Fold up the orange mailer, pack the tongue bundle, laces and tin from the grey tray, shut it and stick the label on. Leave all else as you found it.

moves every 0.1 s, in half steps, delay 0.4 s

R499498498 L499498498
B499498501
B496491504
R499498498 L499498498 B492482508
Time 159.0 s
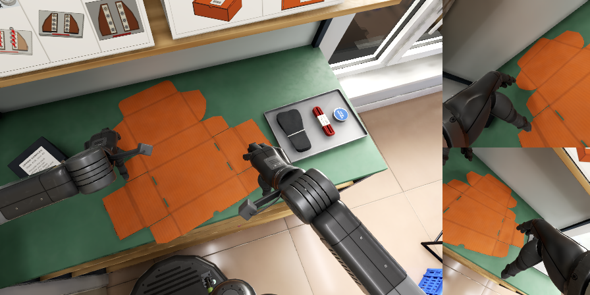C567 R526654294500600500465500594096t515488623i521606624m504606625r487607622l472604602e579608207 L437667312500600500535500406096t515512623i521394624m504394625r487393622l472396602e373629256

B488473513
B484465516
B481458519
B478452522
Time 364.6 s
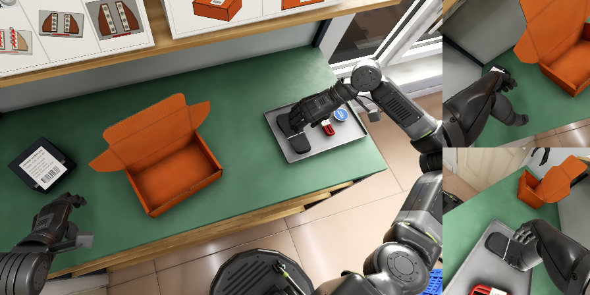C567 R571681342498600500405498469046t515517624i521578625m504577625r487578622l473581610e648652303 L422663270511599503536499407073t515497624i521409626m504409625r488409622l472407608e424637169

hold
R494514496500502500500
R489536493500504500500
R490548495
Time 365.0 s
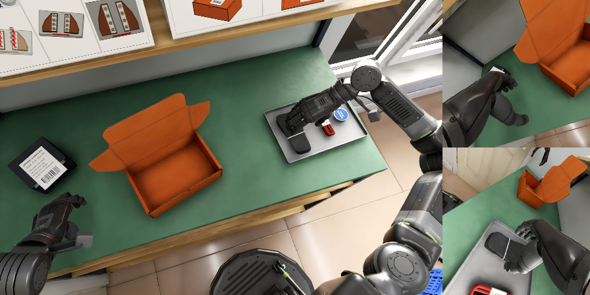C567 R571681342498600500405498469073t515503624i521591625m504591625r487592622l473592608e648652303 L422663270511599503536499407073t515497624i521409626m504409625r488409622l472407608e424637169

R495546498501502502500
R499534498
R501524497
R501514497500500500500
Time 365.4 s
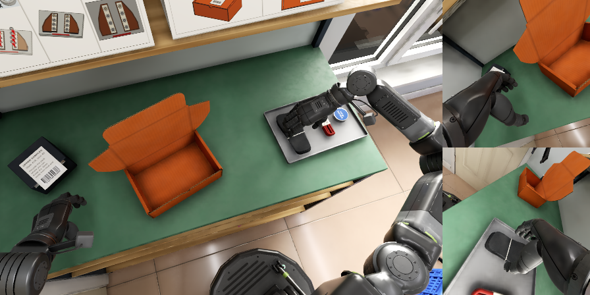C567 R569686342498600499405498470074t515503624i521591625m504591625r487592622l473591609e648652302 L422663270511599503536499407073t515497624i521409626m504409625r488409622l472407608e424637169

R501510497
hold
hold
R499504498501500496500
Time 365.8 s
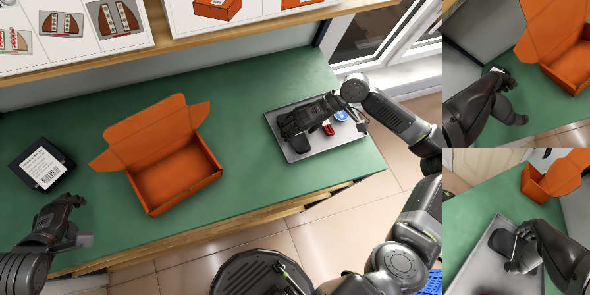C567 R569693342497600499404497471074t515503624i521591625m504591625r487592622l473591609e649653301 L422663270511599503536499407073t515497624i521409626m504409625r488409622l472407608e424637169

R499504498502500493500t501504500i500497500m500497500r500498500l500497501
R499504498502500495500t500510500i500491500m500491500r500492500l500492501
Rt500514500i500488500m500488500r500488500l499489500
Rt500513500i500488500m500488500r500488500l499492499
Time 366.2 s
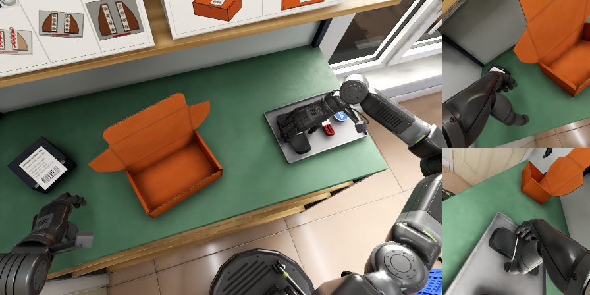C567 R569694342498600499404498471074t515502624i521591625m504591625r487592622l473591609e649653301 L422663270511599503536499407073t515497624i521409626m504409625r488409622l472407608e424637169

Rt500511500i500488500m500488500r500488500
Rt500511500i500488500m500488500r500493500l500495499
Rt500502500i500499500m500499500r500497500l500499500
Rt500508499i500498500m500499500r500497500l500498500
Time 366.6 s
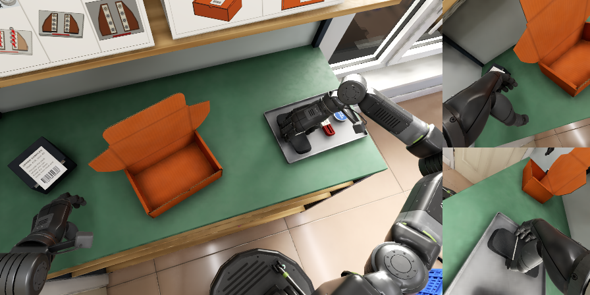C567 R569694342500600501404500471058t515511624i521585625m504584625r487583622l473580611e649653302 L422663270511599503536499407073t515497624i521409626m504409625r488409622l472407608e424637170

Rt500512498i500497499m500498499
Rl500499500
hold
Rm500496500r500496499l500499500
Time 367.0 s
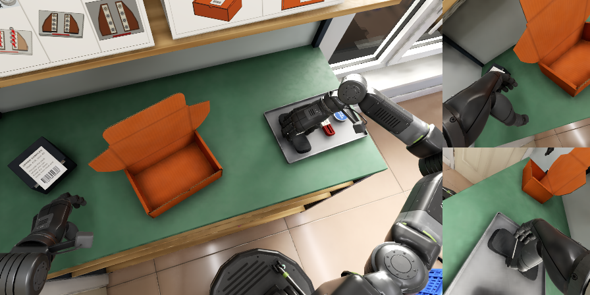C567 R569694342500600501404500471051t516512625i521577625m504579625r487577622l473576609e649653302 L422663270511599503536499407073t515497624i521409626m504409625r488409622l472407608e424637170

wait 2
R502502499i500495500
R504498499
R504494499
R502490499
R499486498t499511499l500499500
R499480498
R501476497
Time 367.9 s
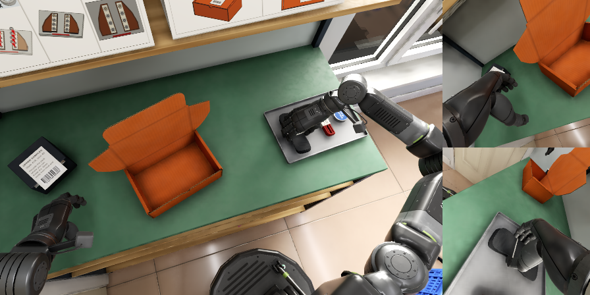C567 R569694342500600500404500471048t516515624i521577625m503579625r487576622l473575609e649653302 L422663270511599503536499407073t515497624i521409626m504409625r488409622l472407608e424637170

R501470497t500511499m501495499r500498500
R499462498
R499460498
R499472498i500494500r500499500l500499500
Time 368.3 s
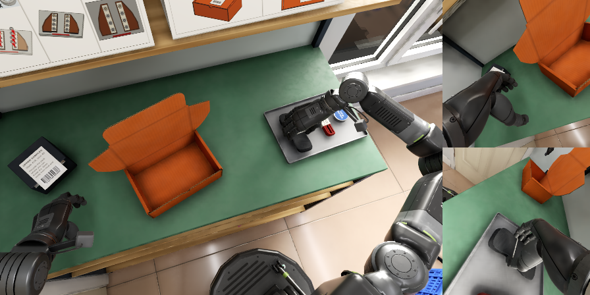C567 R569692342501600501404501471048t516515624i521577625m503579626r487574622l473574609e648653302 L422663270511599503536499407073t515497624i521409626m504409625r488409622l472407608e424637169

R501488497i500494499
Rm500495499
R501498497t500510499r500499500
hold
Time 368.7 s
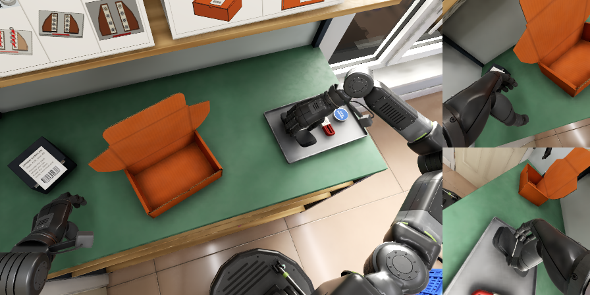C567 R569685342501600501404501471046t516517624i521577625m504579626r487572621l473574609e648653303 L422663270511599503536499407073t515497624i521409626m504409625r488409622l472407608e424637169

hold
R499478498500506500500l500499500
R499458496500512500500t500511498
R496446495500514500500
R493446492500514500500
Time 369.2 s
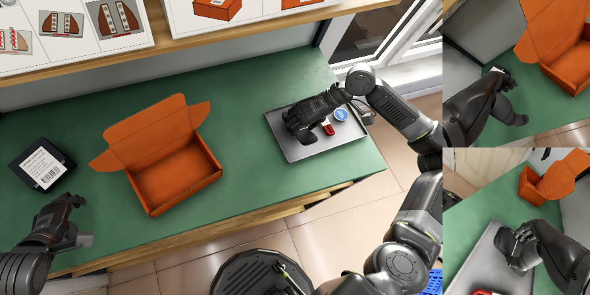C567 R569684342501600501404501471045t516517625i521577625m504578626r487571621l473573609e647652303 L422663270511599503536499407073t515497624i521409626m504409625r488409622l472407608e424637169

R488450490500514500500
R483452489500514500500t500505500i500496500m500496500r500498500l500498500
R478458485500514500500t500503500i500496500r500497500l500497500
R477468483500512500500t499495502i500500501r500501500l500501500
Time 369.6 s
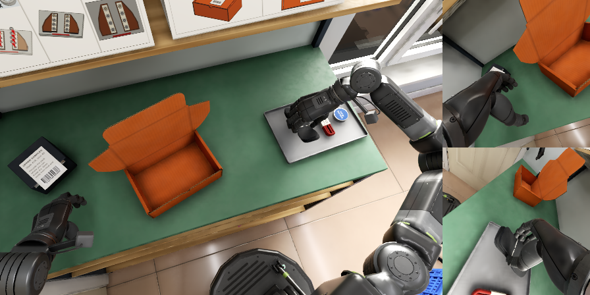C567 R569677342501600500403501477045t516518624i521577625m504578626r487571621l473573609e647652303 L422663270511599503536499407073t515497624i521409626m504409625r488409622l472407608e424637169

Ri500501501
R496494495t499495501
hold
Rt500499500l500501500
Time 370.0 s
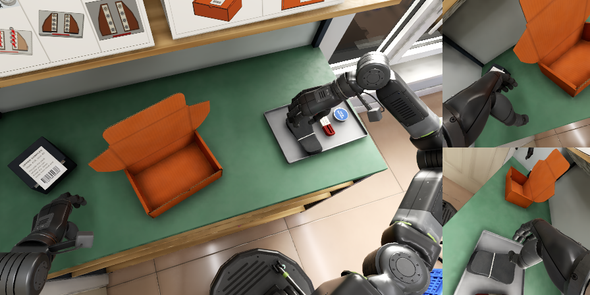C567 R565668340501600500401501487027t516528623i521570625m504572625r487569621l473571609e645651305 L422663270511599503536499407073t515497624i521409626m504409625r488409622l472407608e424637169

R509504501500496500500t500494500i500506500m500506501r500506500l500506500
R519514506500492500500t500488500i500512500m500511500r500512500l500512500
R527522510500488500500t500483500i500516500m500516500r500514500l500516500
R529524509500488500500t500483500i500517500m500517500r500516500l500515498
